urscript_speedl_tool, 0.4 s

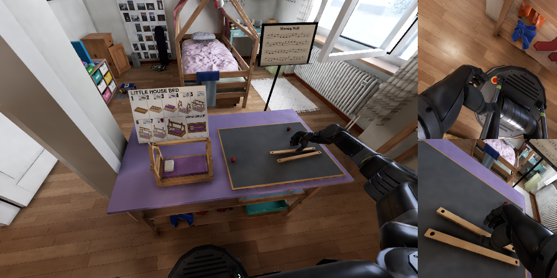R 469 630 537, -12 99 -2, -13 1 99, 28, tips 13 26 124, 21 69 125, 4 68 125, -12 69 122, -28 71 109. L -267 927 -43, 76 65 4, 62 -71 -34, 60, tips 15 -9 124, 21 -84 126, 4 -84 125, -12 -85 122, -28 -87 109. Base. Head -8 46. Camera 1438, 0 73 69, 100 0 0

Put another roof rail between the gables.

speedl(in_tool([-0.006, 0.002, 0.050, 0.00, 0.00, 0.00]), a=5) # right
rq_move(181) # right
set_thumb([0.000, 0.000, 0.000]) # right
set_index([0.000, 0.000, 0.000]) # right
set_middle([0.000, 0.000, 0.000]) # right
set_ring([0.000, 0.000, 0.000]) # right
set_little([0.000, 0.000, 0.000]) # right
speedl(in_tool([0.000, 0.000, 0.000, 0.00, 0.00, 0.00]), a=5) # left
rq_move(95) # left
set_thumb([0.000, 0.000, 0.000]) # left
set_index([0.000, 0.000, 0.000]) # left
set_middle([0.000, 0.000, 0.000]) # left
set_ring([0.000, 0.000, 0.000]) # left
set_little([0.000, 0.000, 0.000]) # left
set_base([0.000, 0.000, 0.000])
set_head([0.00, 0.00])
